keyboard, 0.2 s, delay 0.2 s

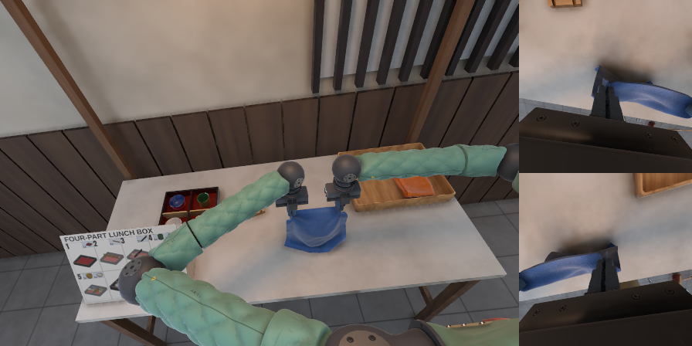R 204 872 592, 0 100 -1, 100 0 6, 4. L 28 871 581, 0 100 0, 100 0 6, 4. Base. Camera 1878, -8 74 67, 99 10 0

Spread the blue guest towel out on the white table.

R> a1 f15 w15 x4 L> a1 f16 w15 x4
